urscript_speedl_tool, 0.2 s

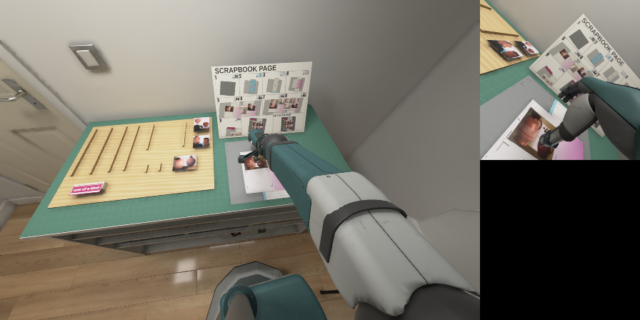R 55 505 407, -2 98 17, -14 -17 98, 83, tips 15 -3 124, 21 96 125, 4 96 126. Base. Head 77 55. Camera 576, 0 82 57, 100 0 0

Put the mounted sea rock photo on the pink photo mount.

speedl(in_tool([0.039, 0.083, -0.039, -0.66, 0.02, -0.04]), a=5)
rq_move(33)
set_thumb([0.000, 0.000, 0.000])
set_index([0.000, 0.000, 0.000])
set_middle([0.000, 0.000, 0.000])
set_base([0.000, 0.000, 0.00])
set_head([0.00, 0.00])
